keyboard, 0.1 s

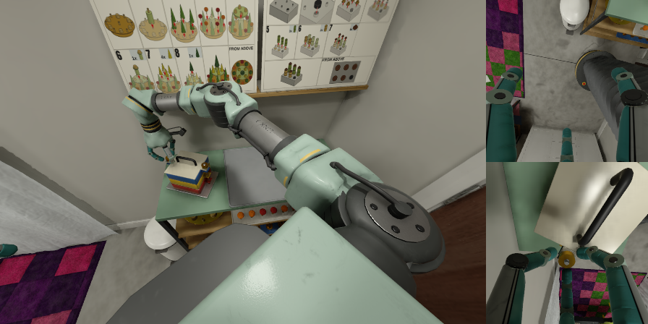R -307 487 461, 0 100 1, -29 1 -96, 36, tips 0 -26 147, 22 13 146, -22 13 147. L -439 294 5, 0 100 0, 64 0 77, 142, tips 0 82 147, 71 -41 147, -71 -41 147. Base. Head -39 48. Camera 629, 0 74 67, 100 0 0

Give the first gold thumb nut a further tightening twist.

R> x5 thumb 0 6 0 index -3 -2 -1 middle 4 -2 0
